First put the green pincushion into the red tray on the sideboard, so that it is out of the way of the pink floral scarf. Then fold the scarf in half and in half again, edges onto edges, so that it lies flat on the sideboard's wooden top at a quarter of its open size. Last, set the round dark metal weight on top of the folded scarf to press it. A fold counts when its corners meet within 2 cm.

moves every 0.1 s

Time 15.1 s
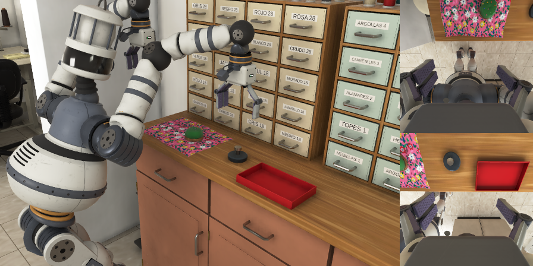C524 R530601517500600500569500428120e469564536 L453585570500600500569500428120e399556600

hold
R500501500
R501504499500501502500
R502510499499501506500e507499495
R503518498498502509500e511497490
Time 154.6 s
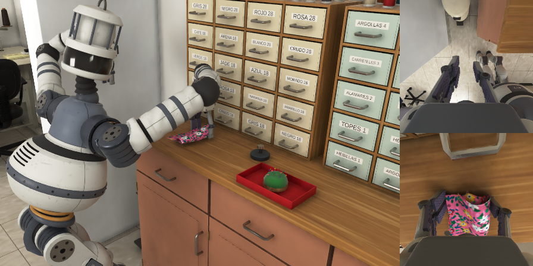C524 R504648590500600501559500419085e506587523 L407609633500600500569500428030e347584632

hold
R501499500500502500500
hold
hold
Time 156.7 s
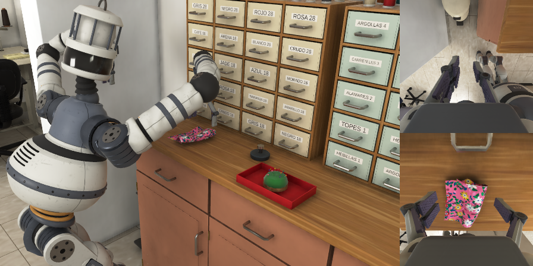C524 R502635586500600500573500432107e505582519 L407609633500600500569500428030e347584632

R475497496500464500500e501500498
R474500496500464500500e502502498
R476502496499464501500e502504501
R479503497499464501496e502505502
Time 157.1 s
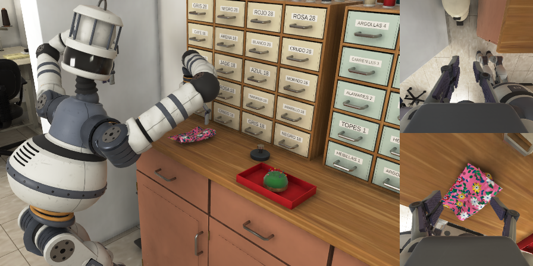C524 R493635585501600500597499474101e505582518 L407609633500600500569500428030e347584632

R481504497499463501500e502506503
R481505497500463500500e502505502
R481505497500465500500e502505502
R482506497500469501500
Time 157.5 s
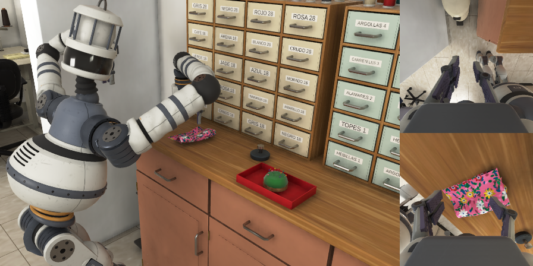C524 R486636583501600500597499522097e506584519 L407609633500600500569500428030e347584632

R487505498500476501500
R491503499500484501497
R496501499500492500500
hold
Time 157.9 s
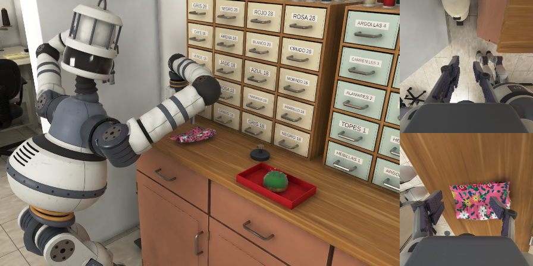C524 R482638583500600500589500546097e506585520 L407609633500600500569500428030e347584632

hold
R500500500
hold
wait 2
R500505500
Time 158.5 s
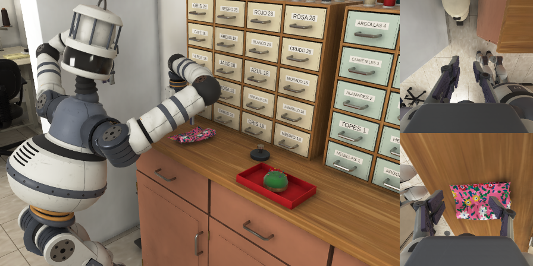C524 R481638583500600500589500546094e506585520 L407609633500600500569500428030e347584632

R500511500500501499503
R500518500501501499503
R499520500501501499500
R499519500501501499500
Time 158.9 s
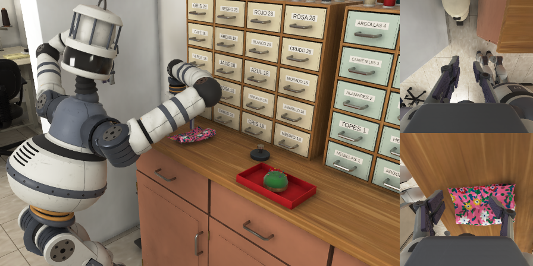C524 R481644583502600501589498545097e507587520 L407609633500600500569500428030e347584632

R499515500501501499500e503508501
R500509500
hold
hold
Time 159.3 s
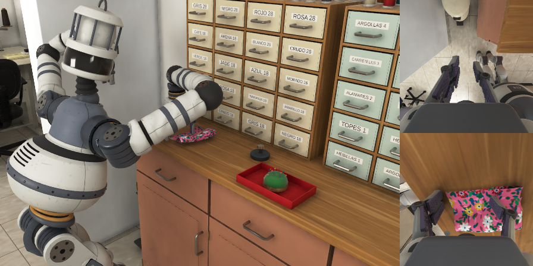C524 R481648583502600501590497544097e508589520 L407609633500600500569500428030e348584632

hold
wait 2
R500501500
hold
R500502500
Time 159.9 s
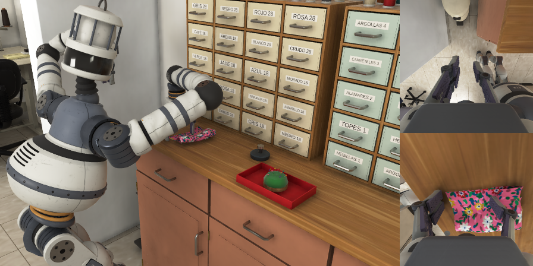C524 R481648583502600502590497544097e508589520 L407609633500600500569500428030e348584632

R500502500
R500502500
hold
R500501500
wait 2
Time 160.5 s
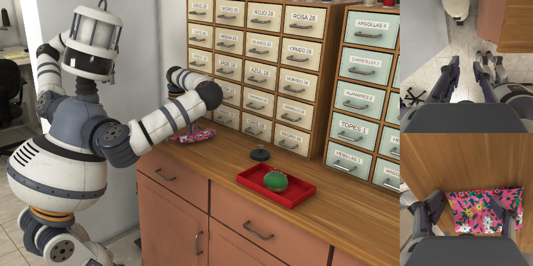C524 R481648583503600502590497544097e508589520 L407609633500600500569500428030e348584632

R500500500500500500493
hold
R500499500500500499487
R500498500
R500498500500500500482
R501500500
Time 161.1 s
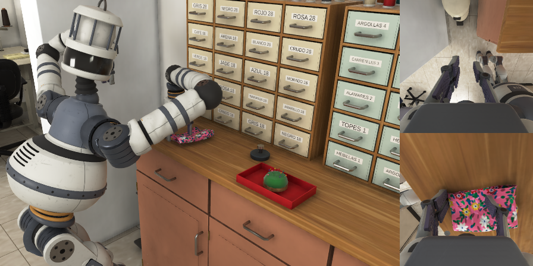C524 R481647583503600502590496544079e508589520 L407609633500600500569500428030e348584632

R501501500500500500490
R501500500500500499490
R500502500500500499494
R500502500
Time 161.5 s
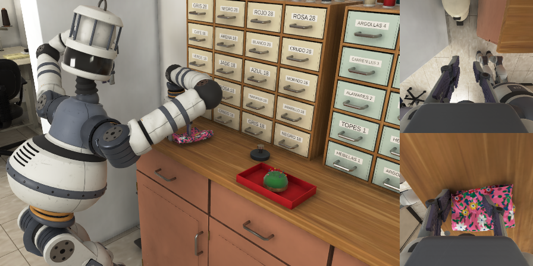C524 R481647583504600502590496544069e507588520 L407609633500600500569500428030e348584632

hold
hold
R500502500
hold
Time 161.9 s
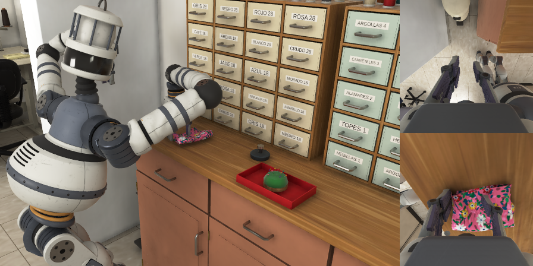C524 R481647583504600502590496544065e507588520 L407609633500600500569500428030e348584632

hold
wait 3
R501501500499500502500
R501500500499501503497
R500500500498501504500
